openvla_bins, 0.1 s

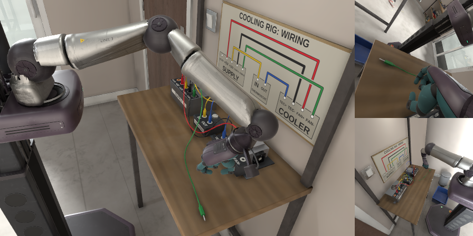R 118 165 794, 16 64 75, -98 3 18, 12, tips 18 28 106, 18 66 108, 6 43 74, -10 40 66, -21 39 60. Base. Camera 660, 0 -81 -58

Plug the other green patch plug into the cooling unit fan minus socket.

123 133 124 115 122 127 32 128 128 128 128 128 128 128 128 128 128 128 128 128 128 128 128 128 128
